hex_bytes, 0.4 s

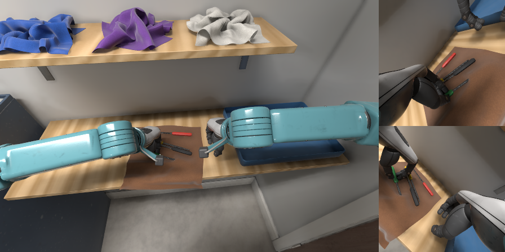R 75 423 303, 0 100 0, -19 0 98, 30, tips 15 24 124, 21 69 125, 4 70 125. L -113 473 316, -1 100 1, -19 0 -98, 7, tips 14 -34 124, 21 -55 126, 4 -57 125. Base. Camera 491, 0 74 67, 100 0 0

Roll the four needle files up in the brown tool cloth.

800800800800800800AFE8008008008008008008008008007BF7FF805800800800FFF800800800800800800800800800800800800
